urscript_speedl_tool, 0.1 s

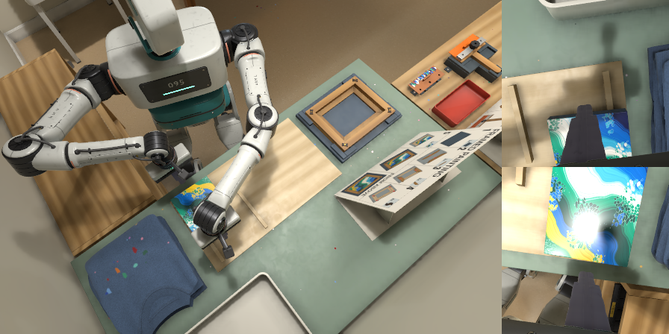R -287 949 341, -2 100 -1, -79 -2 -61, 0. L -137 947 148, -1 100 -2, -79 -2 -61, 0. Base. Camera 1027, -5 93 37, 100 5 0

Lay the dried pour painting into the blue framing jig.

speedl(in_tool([0.004, -0.009, 0.058, -0.16, -0.01, 0.00]), a=5) # right
rq_move(255) # right
speedl(in_tool([0.003, -0.012, 0.067, -0.21, 0.01, 0.01]), a=5) # left
rq_move(255) # left
set_base([0.000, 0.000, 0.00])
